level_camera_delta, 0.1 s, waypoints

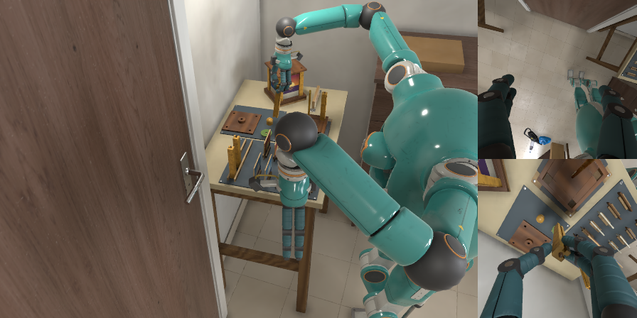R 102 903 1424, -11 99 -7, 45 -1 -89, 14, tips 0 -16 144, 12 14 146, -12 15 146. L 70 694 582, 0 100 1, 7 -1 100, 126, tips 0 75 145, 12 -74 147, -12 -74 147. Base. Camera 1111, -4 66 75, 100 5 0

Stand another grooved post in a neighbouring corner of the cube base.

R582513563496501505487t500510496i500491497m500491497 L501500500499500500500 B500500500
